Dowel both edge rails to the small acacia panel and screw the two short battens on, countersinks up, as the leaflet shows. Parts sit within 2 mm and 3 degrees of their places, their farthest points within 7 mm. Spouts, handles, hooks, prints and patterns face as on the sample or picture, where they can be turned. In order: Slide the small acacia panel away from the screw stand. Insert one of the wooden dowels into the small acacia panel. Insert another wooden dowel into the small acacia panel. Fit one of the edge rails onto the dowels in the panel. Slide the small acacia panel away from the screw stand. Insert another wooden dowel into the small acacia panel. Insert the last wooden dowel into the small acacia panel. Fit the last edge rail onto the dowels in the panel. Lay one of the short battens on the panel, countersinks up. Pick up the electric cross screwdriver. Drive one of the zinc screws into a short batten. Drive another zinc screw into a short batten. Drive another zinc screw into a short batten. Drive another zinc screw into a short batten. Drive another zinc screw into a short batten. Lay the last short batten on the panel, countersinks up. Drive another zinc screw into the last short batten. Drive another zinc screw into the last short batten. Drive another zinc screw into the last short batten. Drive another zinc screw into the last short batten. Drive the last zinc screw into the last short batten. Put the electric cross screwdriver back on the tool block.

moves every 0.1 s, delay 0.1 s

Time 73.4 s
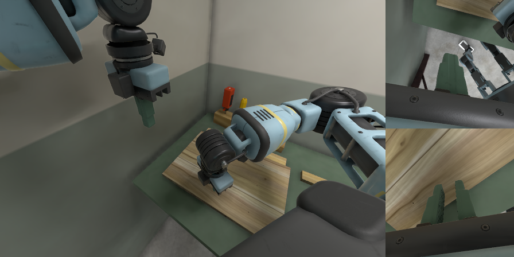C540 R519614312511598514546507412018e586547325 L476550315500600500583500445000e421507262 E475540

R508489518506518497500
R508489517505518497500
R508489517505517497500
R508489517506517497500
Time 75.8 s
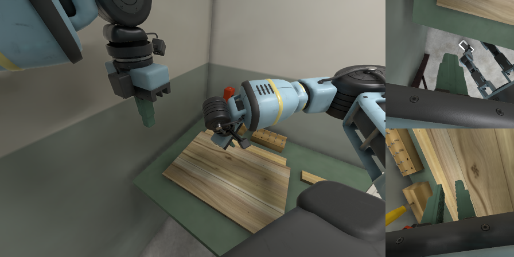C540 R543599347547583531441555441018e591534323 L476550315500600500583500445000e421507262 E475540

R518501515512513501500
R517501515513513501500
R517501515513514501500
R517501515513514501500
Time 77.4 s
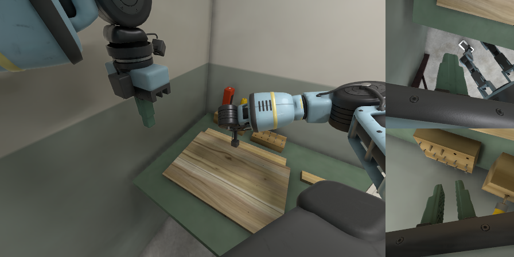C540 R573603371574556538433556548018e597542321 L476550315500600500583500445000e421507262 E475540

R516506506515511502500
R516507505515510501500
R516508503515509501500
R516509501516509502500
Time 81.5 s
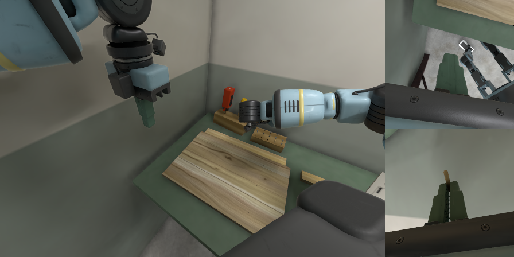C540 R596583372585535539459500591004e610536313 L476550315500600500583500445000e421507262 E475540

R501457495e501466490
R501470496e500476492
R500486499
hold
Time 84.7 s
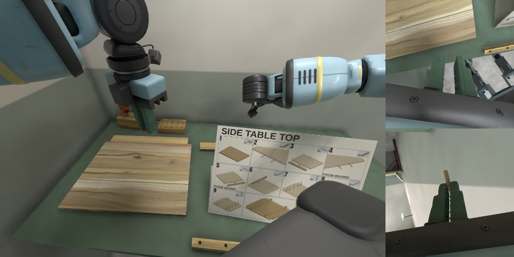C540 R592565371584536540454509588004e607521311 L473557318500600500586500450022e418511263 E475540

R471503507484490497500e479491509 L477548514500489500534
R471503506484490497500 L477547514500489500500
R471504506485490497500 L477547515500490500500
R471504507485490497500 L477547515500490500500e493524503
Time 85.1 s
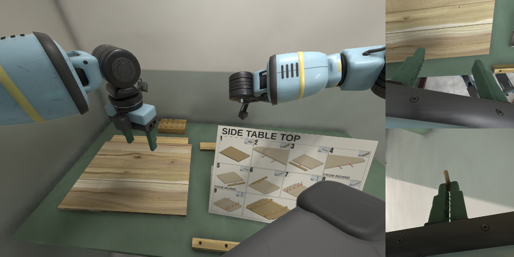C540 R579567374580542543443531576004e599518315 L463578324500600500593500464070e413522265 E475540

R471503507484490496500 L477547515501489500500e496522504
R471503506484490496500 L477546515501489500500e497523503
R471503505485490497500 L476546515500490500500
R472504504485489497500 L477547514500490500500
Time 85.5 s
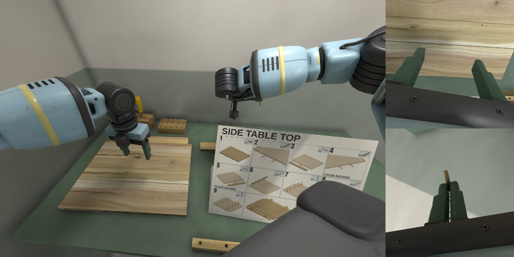C540 R567568377576548544435551557004e589516318 L453598331500600500598500480070e411532267 E475540

R472503502485489496500 L480545513501491500500
R473503500485489496500 L484541510501493501500
R473502497486488496500 L491535505500496501500
R474501494487488496500 L497528502e506514502
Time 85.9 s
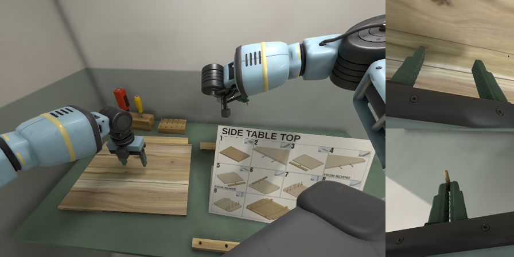C540 R554570378571554544431565532004e580515321 L444618336500600500600500493070e412545268 E475540

R474501492487488496500 L500519501
R475501490487487496500 L500511500
R476501487487487496500e488493499 L500508499
R476500484488487496500 L500507500
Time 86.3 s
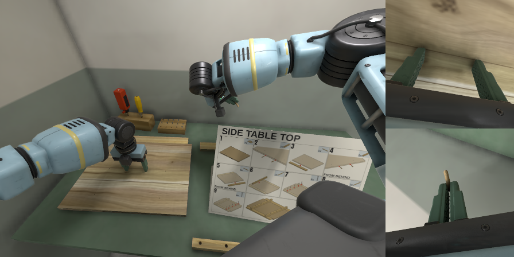C540 R543570375566559546432573504004e574513321 L443627337500600500600500494070e414550269 E475540

R476500483488486496500 L500507500
R476500483488486496500
R477500482488486496500e489492497
R477500482488486496500e488488495
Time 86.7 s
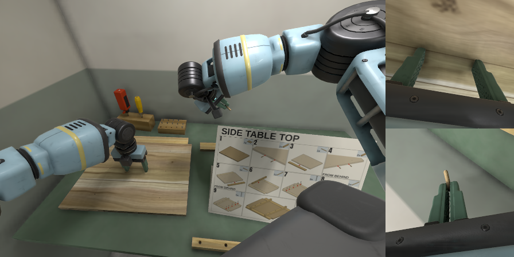C540 R532571368560564548438575477004e569511321 L443628338500600500600500494070e414551269 E475540

R477500481489486495500
R476500482489486496500
R476500482488486496500
R477500481488486496500
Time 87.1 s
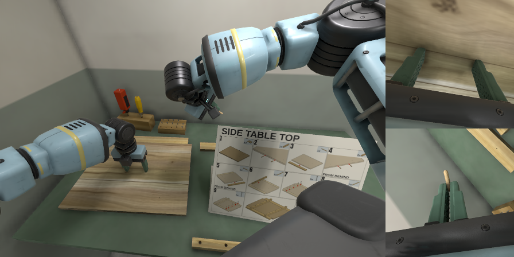C540 R522570359554569549451573452004e564507320 L443628338500600500600500494070e414551269 E475540

R477500481488486496500
R479501483489487496500
R487501490493492497500
R495501497498497499500
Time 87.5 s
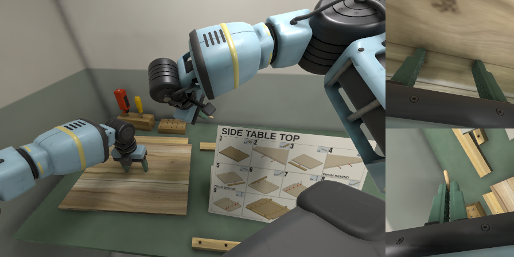C540 R512570350548574547468565431004e559507319 L443628338500600500600500494070e414551269 E475540

hold
R500500502
R499500501499499500500
R491501493495494498500
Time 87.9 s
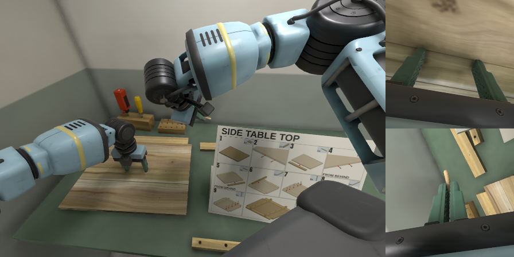C540 R511570349548575547470564429004e558507319 L443628337500600500600500494070e414551269 E475540

R482503484491488496500
R478505481490485496500
R479507481490485496500
R481508481491484496500e486500498
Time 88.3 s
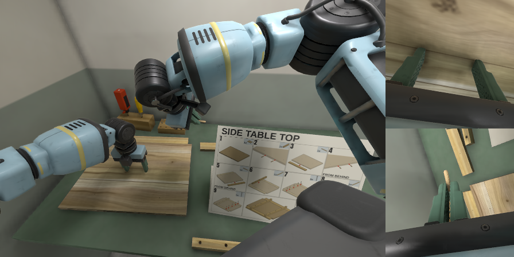C540 R505571344544578545485556419004e554507319 L443628338500600500600500494070e414551269 E475540

R481510480492484496500
R482512480493483496500
R483514481493483495500
R484516481493483496500
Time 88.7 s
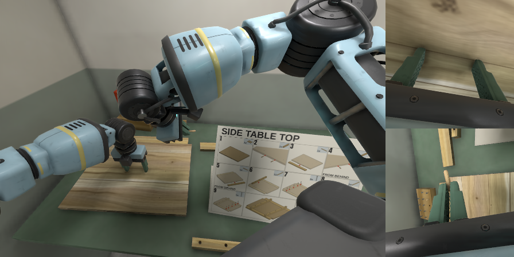C540 R496575334538581546509546412004e548508319 L443628338500600500600500494070e414551269 E475540

R485517481494483496500
R486517481494482496500
R485518480494482496500
R486519480495483497500
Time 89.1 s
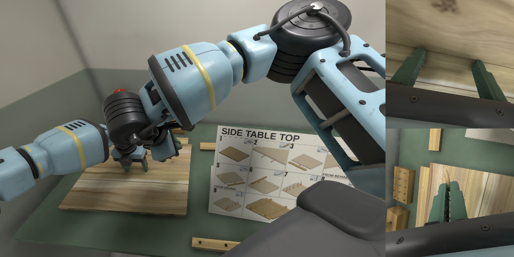C540 R490582326531583547535536414004e543511319 L443628338500600500600500494070e414551269 E475540

R486519480495483497500
R486518481495482496500
R485519481495482496500e486507498
R486519480494483496500e485507497
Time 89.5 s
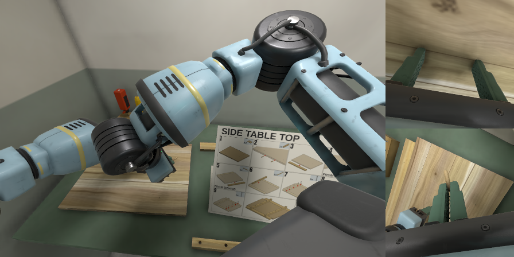C540 R483590316522585548559527424004e537515319 L443628337500600500600500494070e414551269 E475540

R486519480494483496500
R485518480495482497500
R486519479495482497500
R486519479495482496500
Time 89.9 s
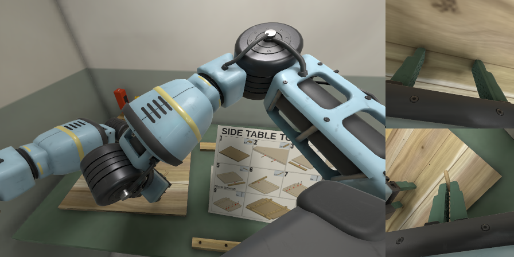C540 R477598307515588546579517441004e530518317 L443628337500600500600500494070e414551269 E475540

R486518480495483496500
R486518480494483496500
R486519480494482496500
R486519479495482497500
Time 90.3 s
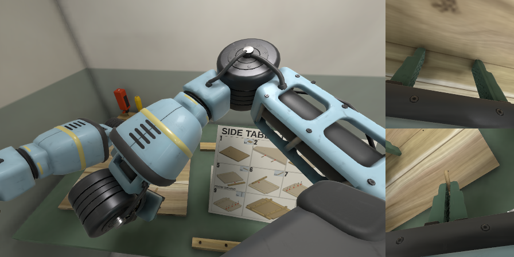C540 R471606298508591542593508463004e523524316 L443628337500600500600500494070e414551269 E475540

R487519479495483497500
R488522482495485497500
R490526486496488497500
R494529493498493498500
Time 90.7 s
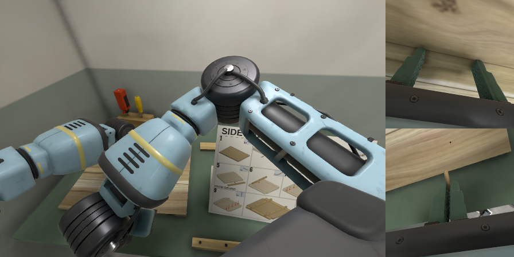C540 R465615289503593536599502488004e517530314 L443628337500600500600500494070e414551269 E475540

R498528498
R500518501
hold
hold
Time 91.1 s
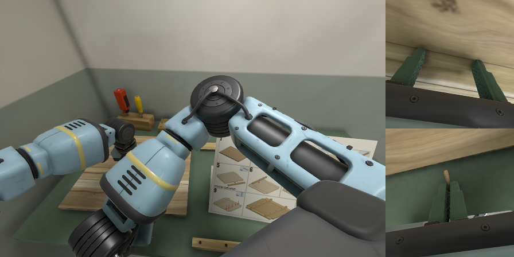C540 R464625286502594534600500494004e514537312 L443628337500600500600500494070e414551269 E475540

hold
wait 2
R499500502
hold
hold
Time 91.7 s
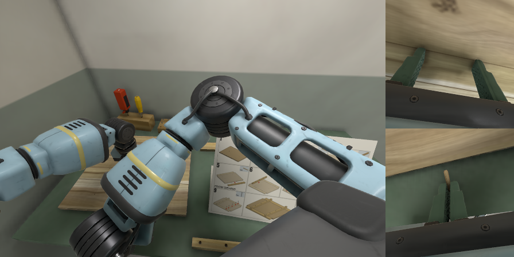C540 R464625287502594534600500494004e514537313 L443628337500600500600500494070e414551269 E475540

R500501501
hold
R499502501
R491507503 L500510500
R483512504499499500500 L500513500
R481514505
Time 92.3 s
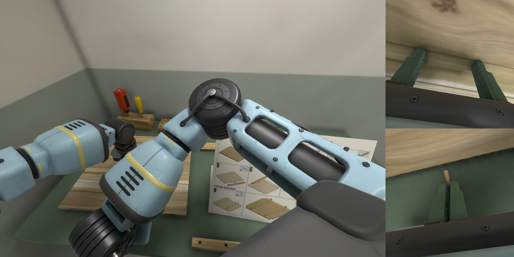C540 R461627287503594534600500494004e513538312 L443628338500600500600500494070e414551270 E475540

R483514506500499501500
R489509507
R496503507
R499500508
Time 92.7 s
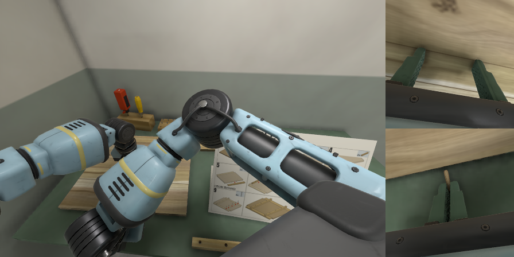C540 R456632289501594534600500495004e510543310 L443628338500600501600500494070e414551270 E475540

R500500508
hold
hold
hold
R500501506
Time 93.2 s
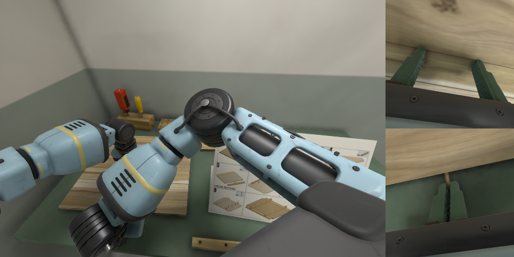C540 R456631291501594534600501495004e511543311 L443628338500600501600500494070e414551270 E475540

R500501510e503495502
R500501513
R501501514
R501501516
